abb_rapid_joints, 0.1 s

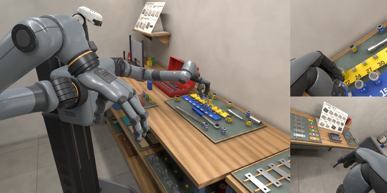R joints 121 124 -88 105 -76 86 -172, 422 -397 1199, 0 0 -100, 100 0 0, 96, tips 17 -13 122, 29 106 123, 6 107 125, -18 107 121. L joints 5 64 -4 114 29 -89 72, 537 480 903, 5 2 -100, -64 -76 -5, 12, tips 15 -32 123, 25 -59 124, 6 -62 124, -13 -42 57. Torso joints 578. Base. Camera 621 -751 1453, -32 85 -42, 94 35 -2
T_ROB_R: MoveAbsJ [121.1,123.7,-87.9,105.2,-75.8,85.5,-171.8], vmax, fine, tool0;
T_ROB_R: g_MoveTo 96.0;
T_ROB_R: Set_thumb [16.8,-12.7,121.9];
T_ROB_R: Set_index [29.1,106.0,123.5];
T_ROB_R: Set_middle [5.6,107.0,124.6];
T_ROB_R: Set_ring [-18.0,106.8,121.1];
T_ROB_L: MoveAbsJ [5.4,63.9,-4.1,114.5,28.8,-89.3,72.2], vmax, fine, tool0;
T_ROB_L: g_MoveTo 11.8;
T_ROB_L: Set_thumb [15.1,-32.0,122.6];
T_ROB_L: Set_index [24.5,-58.5,124.5];
T_ROB_L: Set_middle [5.6,-62.2,124.3];
T_ROB_L: Set_ring [-13.5,-42.2,56.6];
Set_torso [577.8];
Set_base [0.0,0.0,0.0];

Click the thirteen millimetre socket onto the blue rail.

T_ROB_R: MoveAbsJ [121.1,123.7,-87.9,105.3,-75.8,85.5,-171.8], vmax, fine, tool0;
T_ROB_L: MoveAbsJ [2.8,63.8,-2.5,115.3,28.6,-88.2,72.0], vmax, fine, tool0;
T_ROB_L: g_MoveTo 0.2;
T_ROB_L: Set_thumb [25.0,-79.8,92.8];
T_ROB_L: Set_index [22.6,-31.7,111.1];
T_ROB_L: Set_middle [5.6,-36.9,110.2];
T_ROB_L: Set_ring [-13.4,-42.3,56.5];
